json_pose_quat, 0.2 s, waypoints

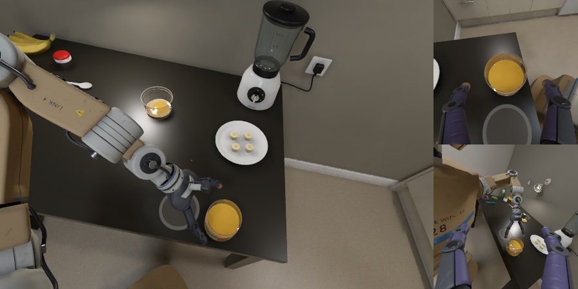R 307 -82 321, -20 96 -19, 91 25 33, 126, tips 0 -74 146, 0 74 147. L 390 208 97, 41 -50 -76, -78 -63 0, 126, tips 0 74 146, 0 -74 147. Camera 256 106 636, 41 40 -82, 81 -58 12
{"right": {"position": [0.307, -0.082, 0.321], "rotation": [0.417, -0.377, -0.674, -0.481], "gripper": 0.126, "thumb": [0.000, -0.074, 0.146], "index": [0.000, 0.074, 0.147]}, "left": {"position": [0.390, 0.208, 0.097], "rotation": [0.147, 0.846, -0.405, 0.314], "gripper": 0.126, "thumb": [0.000, 0.074, 0.146], "index": [0.000, -0.074, 0.147]}}

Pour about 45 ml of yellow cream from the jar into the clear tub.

{"right": {"position": [0.307, -0.081, 0.321], "rotation": [0.416, -0.377, -0.674, -0.480]}, "left": {"position": [0.378, 0.223, 0.135], "rotation": [0.147, 0.848, -0.405, 0.310]}}
